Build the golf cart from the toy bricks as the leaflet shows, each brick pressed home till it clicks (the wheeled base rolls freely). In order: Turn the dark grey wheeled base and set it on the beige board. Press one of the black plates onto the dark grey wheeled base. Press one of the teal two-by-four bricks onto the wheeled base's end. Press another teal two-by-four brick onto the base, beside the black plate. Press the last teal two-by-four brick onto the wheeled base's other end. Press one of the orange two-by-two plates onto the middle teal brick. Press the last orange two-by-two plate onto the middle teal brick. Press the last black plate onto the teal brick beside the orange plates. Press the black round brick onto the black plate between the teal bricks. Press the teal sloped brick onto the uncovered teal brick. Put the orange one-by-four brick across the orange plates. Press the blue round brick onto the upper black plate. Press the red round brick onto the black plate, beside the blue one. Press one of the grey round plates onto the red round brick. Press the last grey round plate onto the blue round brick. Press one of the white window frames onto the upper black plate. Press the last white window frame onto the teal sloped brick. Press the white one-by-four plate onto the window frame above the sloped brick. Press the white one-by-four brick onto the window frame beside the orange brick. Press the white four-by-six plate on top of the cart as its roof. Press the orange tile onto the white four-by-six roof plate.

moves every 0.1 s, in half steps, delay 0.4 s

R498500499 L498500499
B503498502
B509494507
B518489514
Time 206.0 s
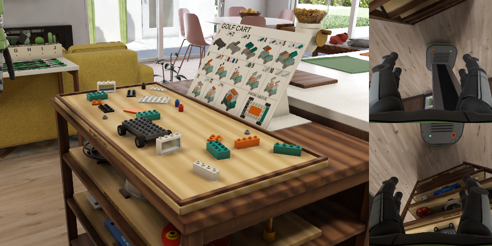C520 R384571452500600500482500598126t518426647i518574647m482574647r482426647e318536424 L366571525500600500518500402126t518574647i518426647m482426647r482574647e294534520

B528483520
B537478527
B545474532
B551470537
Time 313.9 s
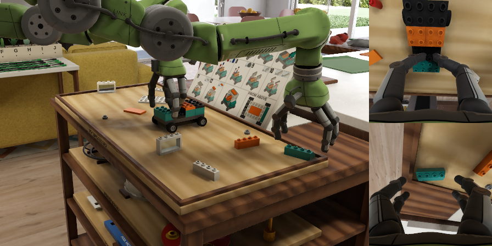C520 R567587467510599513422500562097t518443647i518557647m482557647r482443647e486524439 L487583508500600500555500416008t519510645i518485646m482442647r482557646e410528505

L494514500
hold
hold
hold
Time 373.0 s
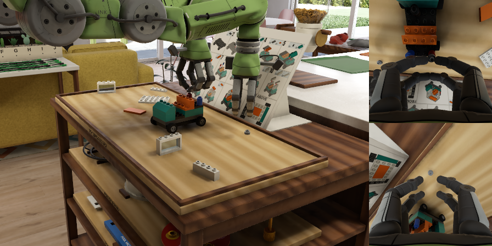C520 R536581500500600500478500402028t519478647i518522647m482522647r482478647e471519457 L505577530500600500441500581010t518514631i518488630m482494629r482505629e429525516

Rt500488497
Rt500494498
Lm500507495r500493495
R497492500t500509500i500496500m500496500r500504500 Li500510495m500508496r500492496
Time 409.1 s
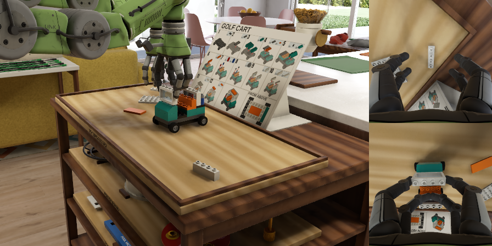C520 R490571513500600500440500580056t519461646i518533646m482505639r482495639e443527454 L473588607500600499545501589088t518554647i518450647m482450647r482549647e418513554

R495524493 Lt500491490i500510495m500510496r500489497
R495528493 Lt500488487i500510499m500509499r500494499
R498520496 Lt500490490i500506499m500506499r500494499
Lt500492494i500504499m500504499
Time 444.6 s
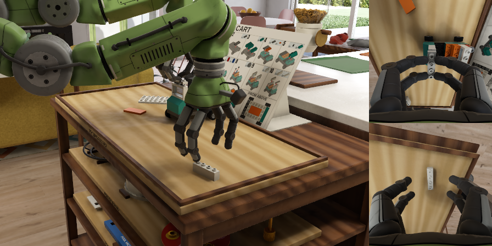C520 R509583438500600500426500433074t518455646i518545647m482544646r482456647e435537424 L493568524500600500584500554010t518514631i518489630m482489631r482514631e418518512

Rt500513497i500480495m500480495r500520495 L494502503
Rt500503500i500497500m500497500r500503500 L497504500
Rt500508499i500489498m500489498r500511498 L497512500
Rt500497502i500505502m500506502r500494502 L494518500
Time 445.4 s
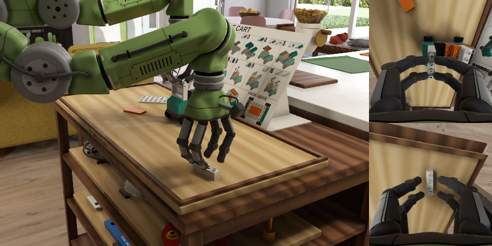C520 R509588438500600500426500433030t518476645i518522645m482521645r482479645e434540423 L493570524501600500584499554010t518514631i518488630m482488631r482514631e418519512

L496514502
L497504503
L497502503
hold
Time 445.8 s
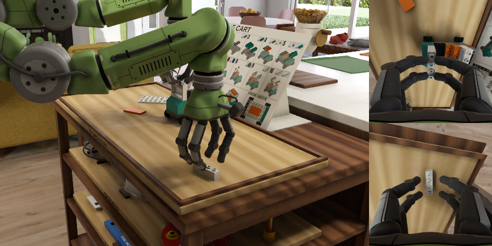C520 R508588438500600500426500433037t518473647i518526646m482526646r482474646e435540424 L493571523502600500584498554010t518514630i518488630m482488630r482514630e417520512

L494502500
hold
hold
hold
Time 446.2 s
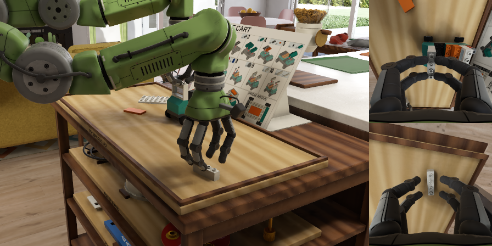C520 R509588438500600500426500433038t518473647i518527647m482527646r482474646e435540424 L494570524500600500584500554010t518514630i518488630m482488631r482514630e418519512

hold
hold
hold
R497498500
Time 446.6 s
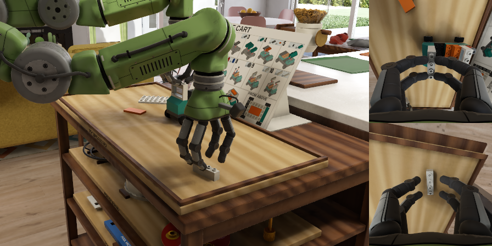C520 R509588438500600500426500433038t518473647i518527647m482527646r482474646e434540424 L493570524500600500584500554010t518514631i518488631m482488631r482514630e417519512

hold
hold
hold
R497508503t500503500i500497500m500498500r500502500 L496500502t500493496i500511494m500512494r500489495
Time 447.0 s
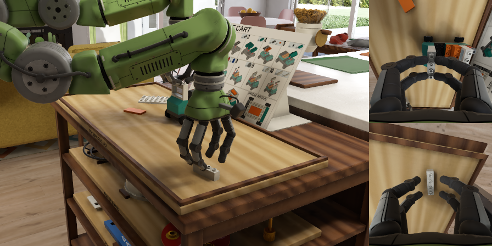C520 R509588438500600500426500433038t518473647i518527647m482527646r482474646e434540424 L493570524500600500584500554010t518514631i518488631m482488631r482514630e418519512

R499518504t500505500i500495500m500495500r500504500 L496498502t500497499i500504498m500504498r500496498
R499520504i500495500 Lt500501500i500499500m500499500r500501500
R499520501t500505500i500495500m500495500r500504500 Lt500502500
R497516500t500505500i500495500m500495500r500504500 Lt500503500i500497500m500498500r500503500
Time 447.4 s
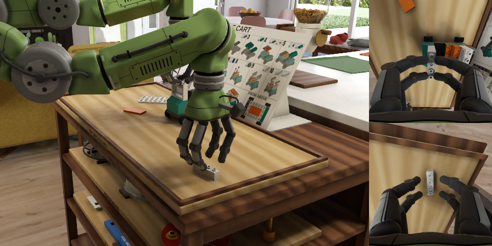C520 R509589438500600500426500433037t518473647i518527647m482526646r482474646e434541424 L493570524500600500584500554010t518514631i518488631m482488631r482514630e417519512

R496514499t500505500i500495500m500495500r500504500 L497496500t500504500i500495500m500495500r500504500
Rt500505500i500495500m500495500r500504500 L497484500t500508500i500490500m500490500r500509500
R497502500t500505500i500495500m500495500r500504500 L497472500t500512500i500486500m500485500r500513500
Rt500505500i500495500m500495500r500504500 L496462504t500515503i500482503m500482503r500517505
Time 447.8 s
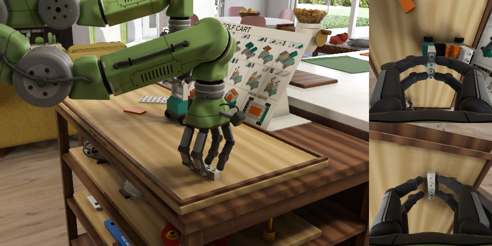C520 R509593439500600500426499433026t518479647i518521647m482522646r482478646e434542424 L493570524500600500584500554012t518515631i518488631m482488631r482515630e417519512

R497496500t500505500i500495500m500495500r500504500 L493460513500496500500t500512504i500485504m500485504
R497476503t501500500i500499500m500495500r500504500 L482478540500488500500i500490504
R498454509m500499500r500504501 L469504566499478501500t500503502m500496502
R497436530500502500500t500508497i500489496m500491496r500508497 L461524581499468501500
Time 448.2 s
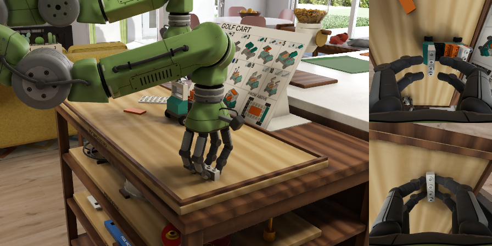C520 R509594439500600500426500433014t518485647i518516647m482516646r482483646e434543424 L493567524500600500584500554033t518525631i518477631m482477631r482525631e418518512

R497432557t500519492i500474488m500477488r500523489 L461534584500460500500t500500499
R499444581500504500500t500527485i500463478m500464478r500534479 L464540584500456500500t500500499e480524531
R500462595t500526486m500466479 L465542582500452500500t500501500e483520530
R500472603501506501500t500524487i500466480m500468481r500531482e521490522 L464542581501452501500t500500501e484524532
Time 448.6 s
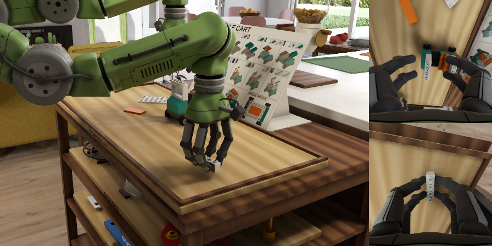C520 R509586441500600500426500433013t519486647i518515647m482514647r482485647e435540424 L488565536500600500575500566055t518535635i518465635m482465635r482535635e415517517

R499474605501506501500t499523488i500467481m500468482r500529483e534488542 L464542581501454501500t500500501e492514517
R499474605500506500500m500469482r500529484 L464542581503456500500
R502474605501506499500t500522488 L465544577501460499500
R500476603503506500500 L467554565500466500500
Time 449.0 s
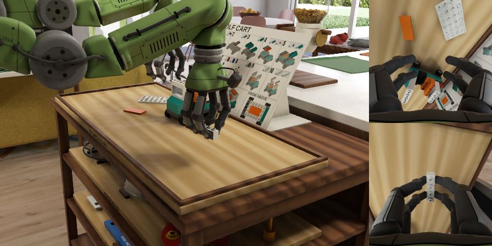C520 R509578457500600499424500435009t519488646i518513647m482512646r482487646e439536429 L482573551500600499552501586055t518536635i518464635m482465635r482535635e412521522

R499474605503506500500 L475560551501476499500
R500476603503506500500 L487556529501486499500
R500476600501506499500 L495544509
R500474600501506499500 L499522499
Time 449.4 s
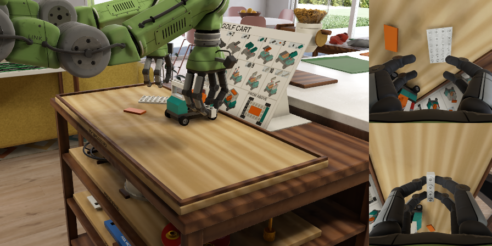C520 R510573480500600499421500438009t518488646i518513647m482512646r482487646e447533439 L475583568500600499523501597055t518535635i518464635m482465635r482535635e409525529

R500474603503506500500 L497506497
R500474603503504500500 L497500497
R500478600503504497500
R500488598503504497500 L499498499
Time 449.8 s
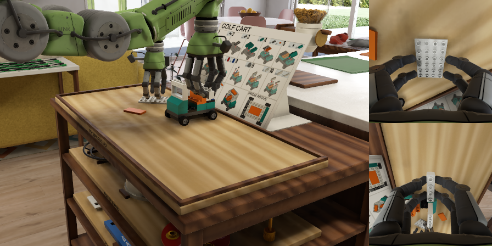C520 R510568502500600499418499442009t519488646i518513647m482512646r482487646e454528452 L473594574500600499514501599055t518535635i518464635m482465635r482535635e408530532

R501502588
R501518555504502498500
R501530523
R501522501
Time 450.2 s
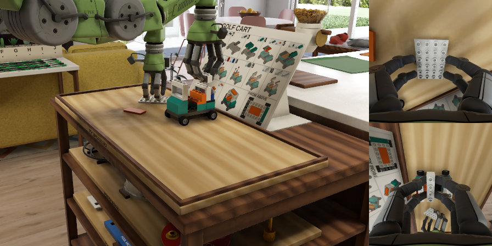C520 R510563527500600498416499445009t519488646i518513647m482512646r482487646e461518471 L473594574500600500514500599055t518535635i518464635m482465635r482535635e407531532

R501506496
hold
hold
hold
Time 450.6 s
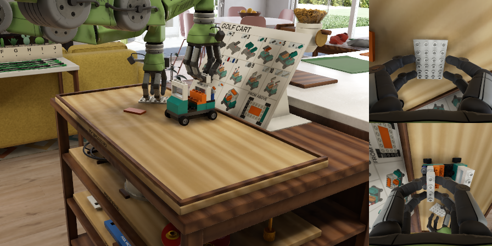C520 R510568536500600499416500446009t519488646i518513647m482512646r482487646e462516476 L473594574500600500514500599055t518535635i518464635m482465635r482535635e407531532

hold
R500498494
R501498493 L500498497
hold
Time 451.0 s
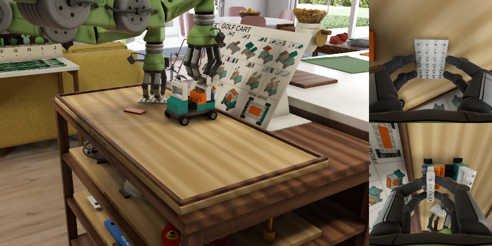C520 R510568535500600500416500446009t519488646i518513647m482512646r482487646e462517476 L473594574500600500514500599055t518535635i518464635m482465635r482535635e407531532

L498498496
hold
hold
hold
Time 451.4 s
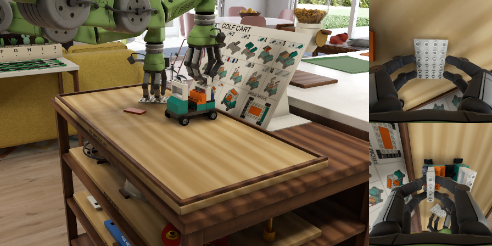C520 R511568535500600500416500446009t519488646i518513647m482512646r482487646e462517475 L473594574500600500514500599055t518535635i518464635m482465635r482535635e407531532

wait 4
R496502496500496500500 L497500500
R493506496500494500500 L494504500
R496508496t499522489i501467481m501469483r501529484 L494504500
R500506494500498500500 L496504499
R497502497 L499504499
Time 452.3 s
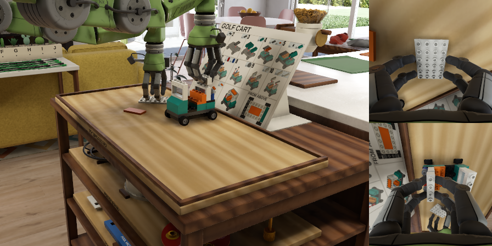C520 R511568535500600500416500446009t519488646i518513647m482512646r482487646e462517475 L473594574500600500514500599055t518535635i518464635m482465635r482535635e407531532

R494502500i501467481m501469483r501529484
R496502499i501467481m501469483r501529484
R498504496i501467481m501470483r501529484
R498510496i501467481m501470483r501529484 L499500499
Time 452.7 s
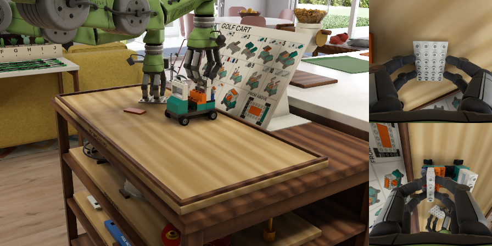C520 R510570535500600500418500443009t518488646i518513647m482512646r482487646e462518475 L472596574500600500514500599055t518535635i518464635m482465635r482535635e407531532

R496516496i501467481m501470483r501529484
R494520495i501467481m501470483r501529484
R493526493i501467481m501469483r501529484
R495526493i501467481m501469483r501529484
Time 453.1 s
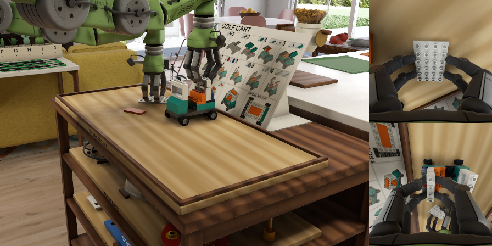C520 R510570535500600500418501443009t518488646i518513646m482512646r482487646e461518475 L472596574500600500514500599055t518535635i518464635m482465635r482535635e407532532

R495528493t500523488m500469482r500530483
R495530493
R495528493
R497516494t500524487i500466480m500468481r500531482
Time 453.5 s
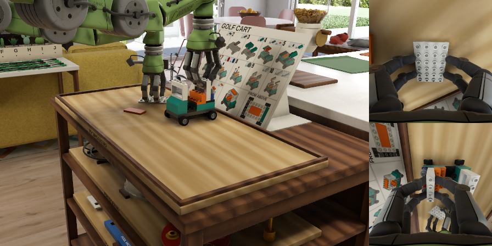C520 R510571535501600501418501443009t518488646i518513646m482512646r482487645e461519475 L472596574500600500514500599055t518535635i518464635m482465635r482535635e407532532

R499504499
R499502499
hold
L497496497
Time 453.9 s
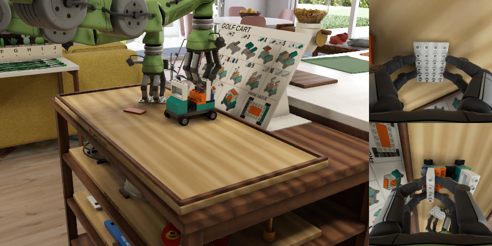C520 R510571535501600501418501443009t518488646i518513646m482512645r482487645e461519475 L472596574500600500514500599055t518535635i518464635m482465635r482535635e407532532

hold
hold
hold
hold
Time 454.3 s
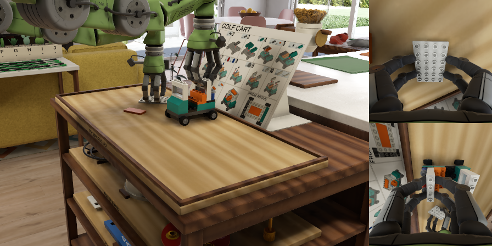C520 R510571535501600500418500443009t519488646i518513646m482512645r482487645e461518475 L472596574500600500514500599055t518535635i518464635m482465635r482535635e407532532

hold
hold
hold
hold
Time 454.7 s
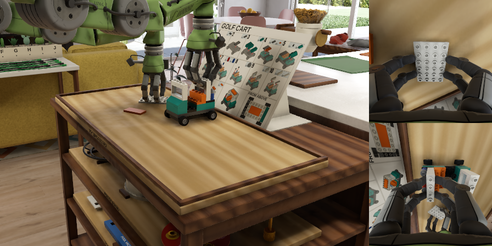C520 R510571535501600500418501443009t519488646i518513646m482512645r482487645e461519475 L472596574500600500514500599055t518535635i518464635m482465635r482535635e407532532

hold
hold
R499500499t500519491i500473486m500475487r500524488 L499500499t500498497i500503496m500503496r500498496
Rt500506498i500490497m500491497r500509497 L499502499t500492495i500509495m500508495r500492495
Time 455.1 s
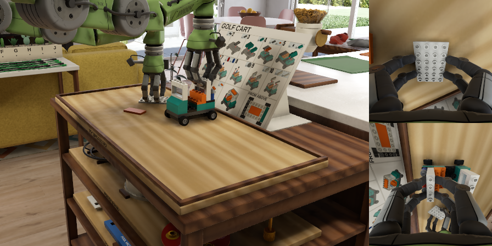C520 R510571535501600500418501443009t519488646i518513646m482512645r482487645e461519475 L472596574500600500514500599055t518535635i518464635m482465635r482535635e407532532

R497498497t500499500i500501500m500501500r500499500 L499504499t500489496i500512496m500512496r500488496
Rt500499500
Rt500498500i500501500m500501500r500499500 L497504497t500501502i500503499m500503499r500497499
R500496497t500498500i500501500m500501500r500498500 L498506496t500497501i500509497m500509497r500492497
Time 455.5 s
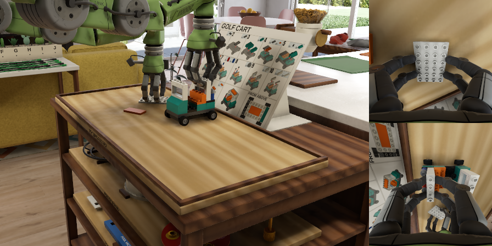C520 R510570535501600500418500443009t519488646i518513646m482512646r482487645e461518475 L472596574500600500514500599052t518534634i518466633m482466633r482534634e407532532

R500480494t500494500i500505500m500505500r500495500 Lt500493499i500514495m500514495r500487495
R502464486t500494500i500506500m500507500r500493500 Lt500492498i500514495m500514495r500486495
R514468456i500505500m500505500r500495500 L497498497
R522484423i500502500r500498501 L497490497
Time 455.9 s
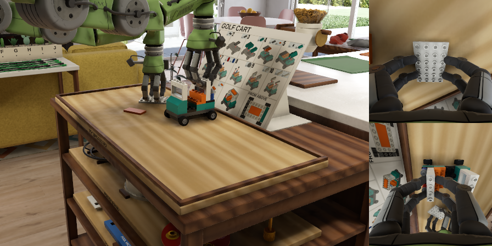C520 R510570535500600500418500443015t519485647i518516647m482515646r482484646e461518475 L472596574500600500514500599049t518532634i518468632m482468632r482532632e407532532

R524504406 L500470497
R527516400 L501450493
R525522398 L509432481500492500500
R524524400 L520424464500484500500
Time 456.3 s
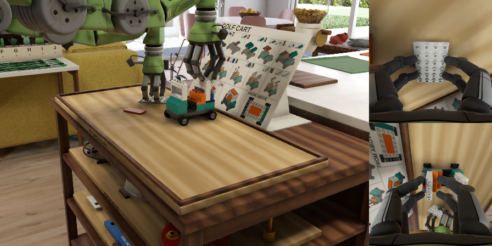C520 R513565526501600500418501443026t519479647i518521647m482520646r482478646e462519470 L472596574500600500514500599048t518533634i518468632m482468632r482532632e407532532

R524526406 L534428445500476500500
R523530413 L544440432499468501500
R517534437 L549448426499462501500
R508534464 L552452423500460500500
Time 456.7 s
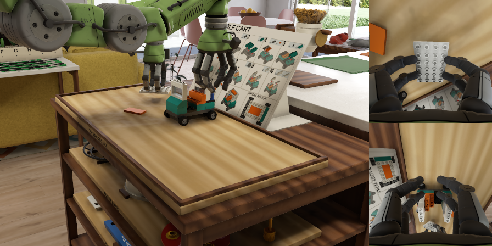C520 R518569506501600501418501443026t519479647i518521647m482520646r482479647e461526457 L474583571501600500509500600048t518533634i518468632m482468632r482532632e408527530

R504520487 L552454423500460500500
R498506496 L549454423500460500500
L546454423499462499500
L548458422499466499500
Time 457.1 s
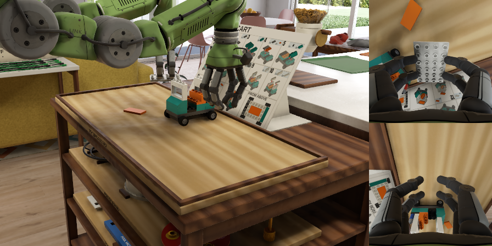C520 R522576492500600501418500443026t519479647i518521647m482520646r482479647e460531450 L485571555500600500482500598048t518533634i518468632m482468632r482532632e414523525

L548472424499472499500
L542490433500478500500
L525512458
L509526484
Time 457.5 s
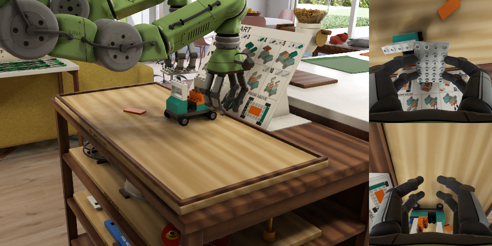C520 R523577492500600500418500443026t519479647i518521647m482520646r482479647e460532449 L494563541500600500458500591048t518533634i518468632m482468632r482532632e420519521

L499522499499500499500
Lt501491497m500513496
hold
hold
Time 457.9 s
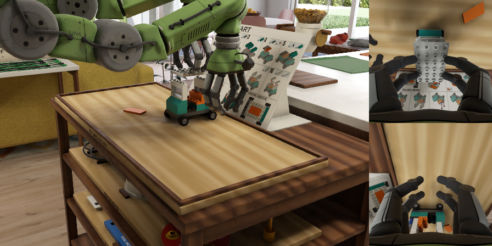C520 R523577492500600500418500443026t519479647i518521647m482520646r482479647e460532449 L502564529499600501447499585048t518532634i518468632m482468632r482532632e428517515

hold
hold
hold
R496498502 L496498502
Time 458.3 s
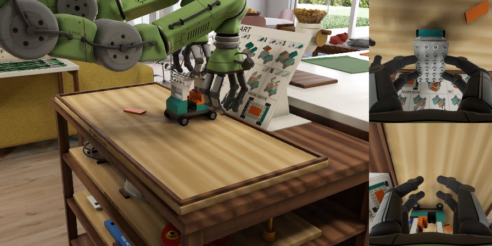C520 R522577492500600500418500443026t519479647i518521647m482520646r482479647e460532449 L502565530500600500447500585048t519532634i518468632m482469632r482533632e428518515

hold
hold
hold
hold
hold
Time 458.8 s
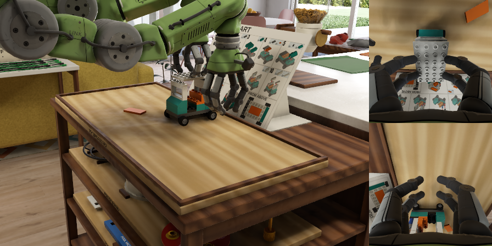C520 R522577492500600500418500443026t519479647i518521647m482520646r482479647e460532450 L502565530500600500447500585048t519532634i518468632m482469632r482533632e428518515

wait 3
L494500497
L493502496
L494504497
L496504499
L497504497
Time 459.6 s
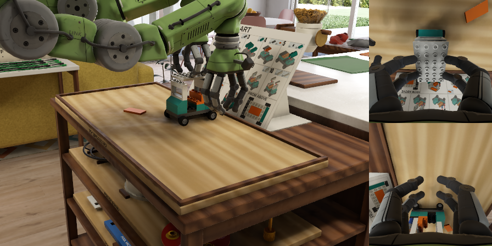C520 R522577492500600500418500443026t519479647i518521647m482520646r482479647e460532450 L502565530500600500447500585048t519532634i518468632m482469632r482533632e428518515

L497504497
L496502502t500490496i500514496r500485495
L494502503
L496504502
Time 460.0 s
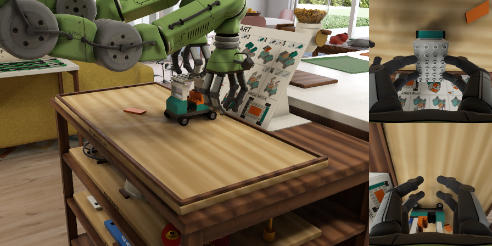C520 R522577492500600500418500443026t519479647i518521647m482520646r482479647e460532450 L502566529500600500447500585048t519532634i518468632m482469632r482533632e427519515

L497506500
L496512499
L493520499
L493528499
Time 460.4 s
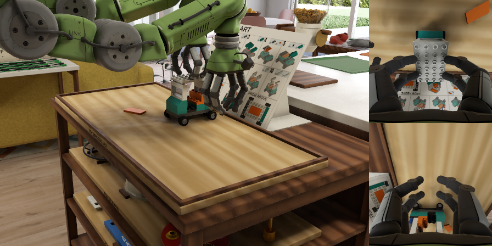C520 R522577492500600500418500443026t519479647i518521647m482520646r482479647e460532450 L501566529500600500447500585048t519532634i518468632m482469632r482533632e427520515

L493534499
L491538498t500493500i500515495m500514495
L490544499
hold
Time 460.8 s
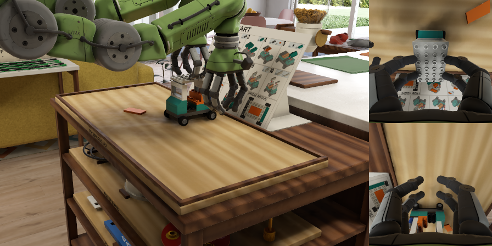C520 R522577492500600500418500443026t519479647i518521647m482520646r482479647e460532450 L501567529501600500447500585048t519532633i518467632m482468632r482532632e427520515

L493540499
L496526499
L497510500
L499508501
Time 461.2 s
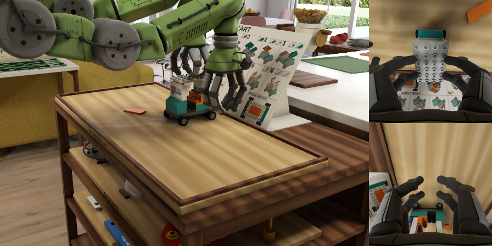C520 R522576492500600500418500443026t519479647i518521647m482520646r482479647e460532450 L501567529502600501447500585049t519532632i518467631m482468631r482533631e427521515

L497508500
hold
hold
hold
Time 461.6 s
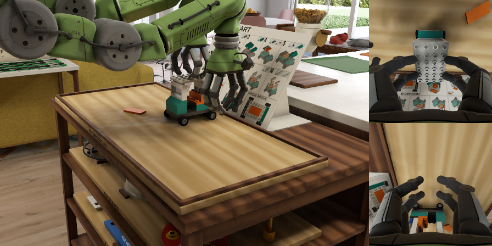C520 R522577492500600500418500443026t519479647i518521647m482520646r482479647e460532450 L502567529500600501447499585049t519532633i518468632m482468631r482533632e427520515

hold
hold
hold
hold
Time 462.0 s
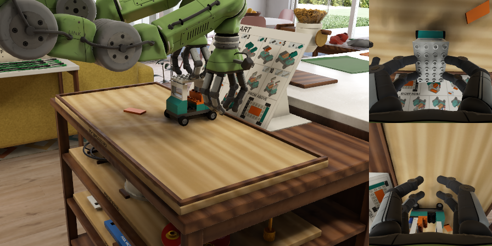C520 R522577492500600500418500443026t519479647i518521647m482520646r482479647e460532450 L501567529500600501447499585049t519533633i518468632m482469631r482533632e427520515

hold
hold
hold
hold
